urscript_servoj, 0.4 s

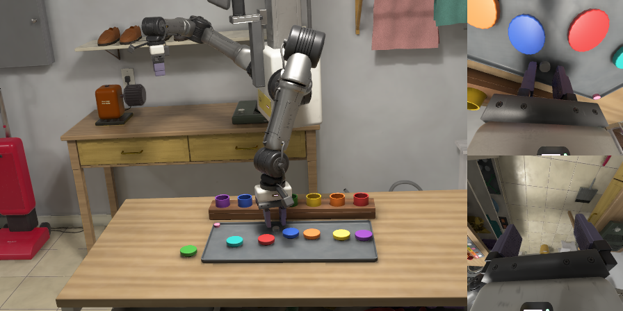R joints 125 51 -101 109 -64 98 -123, 453 -251 330, 0 0 -100, 0 -100 0, 94. L joints -9 127 -57 111 132 -25 64, 218 636 37, 0 0 -100, 100 -3 0, 31. Torso joints 340. Base. Camera 546 2113 763, -14 -93 -33, -98 18 -8
servoj([2.1820, 0.8870, -1.7693, 1.8938, -1.1198, 1.7167, -2.1403]) # right
rq_move(0) # right
servoj([-0.1508, 2.2129, -0.9883, 1.9447, 2.2977, -0.4332, 1.1176]) # left
rq_move(172) # left
set_torso([0.340])
set_base([0.000, 0.000, 0.0000])

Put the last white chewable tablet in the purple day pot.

servoj([-0.1876, 2.1952, -0.9773, 1.9362, 2.2966, -0.4053, 1.1193]) # left
rq_move(193) # left
set_base([0.000, 0.000, -0.0004])
